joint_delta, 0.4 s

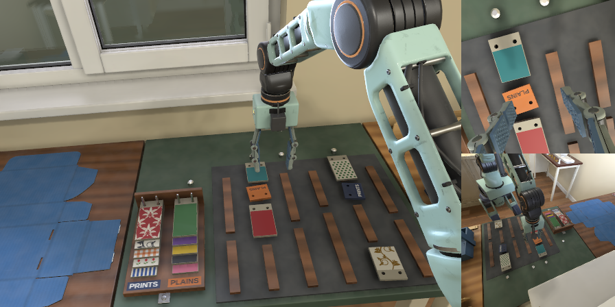R joints 4 44 -4 80 4 56 11, 612 -58 104, 0 1 -100, -34 -94 -1, 68. Torso joints 302. Camera -15 298 703, 73 -28 -62, -40 -91 -5

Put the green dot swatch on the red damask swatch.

R594538496463503496409500
